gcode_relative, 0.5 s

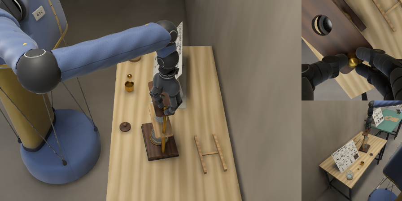R 781 -301 360, -1 1 -100, 93 -37 -1, 12, tips 0 -18 176, 15 16 178, -15 18 178. Base. Camera 924 -1182 1421, -15 64 -75, 97 23 1

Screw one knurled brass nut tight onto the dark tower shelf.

G91 G1 X-0.2 Y0.1 Z0.9 A0.0 B0.0 C0.0 S21.9
M100 (thumb) 0.0 -15.6 4.1
M100 (index) 0.0 12.2 2.6
M100 (middle) 0.0 15.8 4.1
